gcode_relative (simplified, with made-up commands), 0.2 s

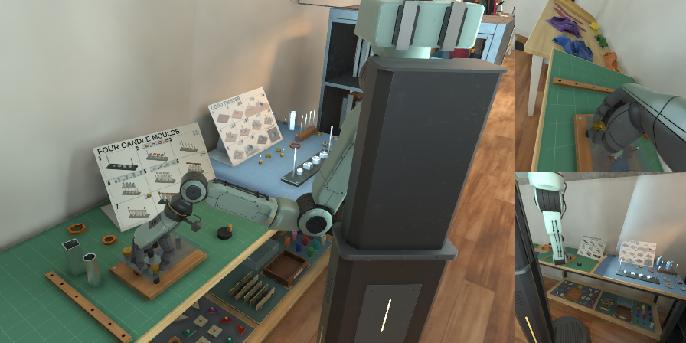R 14 587 76, -1 0 -100, -25 97 0, 16, tips 20 39 148, 31 72 149, 8 75 149, -13 51 67. Base. Camera -801 357 821, 88 -5 -47, -4 -100 3

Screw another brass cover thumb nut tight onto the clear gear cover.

G91 G1 X-0.2 Y-0.6 Z0.4 A0.2 B-0.3 C-14.3 S0.7
M100 (thumb) -0.1 -2.6 1.5
M100 (index) 0.8 1.8 0.8
M100 (middle) -0.7 1.0 1.0
